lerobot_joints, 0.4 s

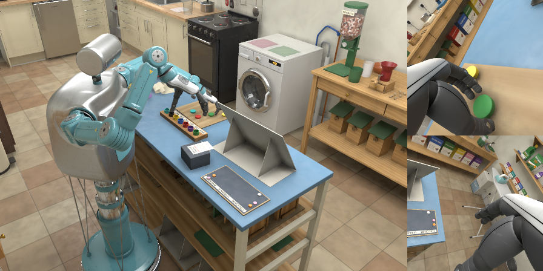R joints 114 38 -55 89 75 -113 44, 489 -231 487, 0 0 -100, 100 0 0, 96, tips 15 -12 123, 21 106 124, 4 106 125. L joints 85 82 -108 81 80 -25 18, 469 570 32, 0 0 -100, -99 -17 0, 46, tips 15 -16 124, 24 -77 125, 6 -77 125. Torso joints 368. Base. Camera 703 -1304 1090, -12 83 -55, 99 15 0
{"right_j1.pos": 114.0, "right_j2.pos": 37.8, "right_j3.pos": -54.8, "right_j4.pos": 89.5, "right_j5.pos": 74.7, "right_j6.pos": -113.2, "right_j7.pos": 44.3, "right_grip.pos": 100, "right_thumb_x.pos": 15.0, "right_thumb_y.pos": -12.0, "right_thumb_z.pos": 123.1, "right_index_x.pos": 21.2, "right_index_y.pos": 105.6, "right_index_z.pos": 124.3, "right_middle_x.pos": 4.0, "right_middle_y.pos": 106.3, "right_middle_z.pos": 125.3, "left_j1.pos": 84.6, "left_j2.pos": 81.7, "left_j3.pos": -108.3, "left_j4.pos": 81.4, "left_j5.pos": 80.4, "left_j6.pos": -25.5, "left_j7.pos": 18.5, "left_grip.pos": 48, "left_thumb_x.pos": 15.0, "left_thumb_y.pos": -16.0, "left_thumb_z.pos": 124.4, "left_index_x.pos": 24.0, "left_index_y.pos": -77.2, "left_index_z.pos": 125.4, "left_middle_x.pos": 5.9, "left_middle_y.pos": -77.1, "left_middle_z.pos": 125.3, "t1.pos": 368.5, "forward.pos": 0.0, "left.pos": 0.0, "turn_left.pos": 0.0}

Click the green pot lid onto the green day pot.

{"right_j1.pos": 114.0, "right_j2.pos": 37.7, "right_j3.pos": -54.8, "right_j4.pos": 89.5, "right_j5.pos": 74.7, "right_j6.pos": -113.2, "right_j7.pos": 44.3, "right_grip.pos": 100, "right_thumb_x.pos": 15.0, "right_thumb_y.pos": -12.0, "right_thumb_z.pos": 123.1, "right_index_x.pos": 21.2, "right_index_y.pos": 105.6, "right_index_z.pos": 124.3, "right_middle_x.pos": 4.0, "right_middle_y.pos": 106.3, "right_middle_z.pos": 125.3, "left_j1.pos": 83.8, "left_j2.pos": 81.1, "left_j3.pos": -108.6, "left_j4.pos": 80.9, "left_j5.pos": 80.1, "left_j6.pos": -24.3, "left_j7.pos": 19.1, "left_grip.pos": 16, "left_thumb_x.pos": 15.1, "left_thumb_y.pos": -29.1, "left_thumb_z.pos": 124.4, "left_index_x.pos": 23.5, "left_index_y.pos": -65.1, "left_index_z.pos": 125.0, "left_middle_x.pos": 5.9, "left_middle_y.pos": -65.0, "left_middle_z.pos": 124.9, "t1.pos": 368.5, "forward.pos": 0.1, "left.pos": -0.1, "turn_left.pos": 0.0}
